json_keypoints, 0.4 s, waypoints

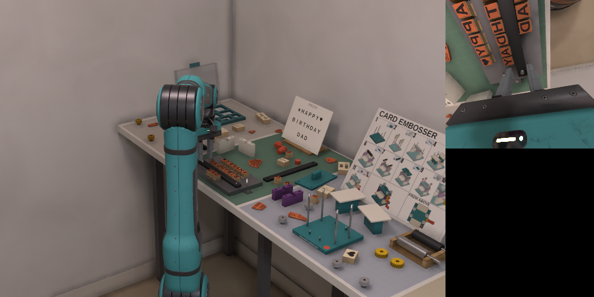R 526 254 851, 0 0 -100, -94 35 0, 29. Camera -1311 -1061 1904, 75 51 -41, 56 -83 0
{"arm": {"points": [526.8, 254.4, 970.7, 549.3, 245.6, 850.6, 503.5, 262.9, 850.8]}}

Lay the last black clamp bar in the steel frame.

{"arm": {"points": [590.7, 171.4, 1011.5, 615.1, 172.5, 891.5, 566.2, 170.0, 891.5]}}
